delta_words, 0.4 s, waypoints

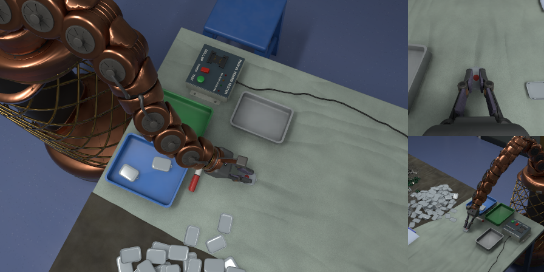R 112 879 172, 72 67 -18, -24 0 -97, 13. Camera 910, -1 95 31, 100 1 0

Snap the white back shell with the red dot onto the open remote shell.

R up 9 tipleft 1 close 1
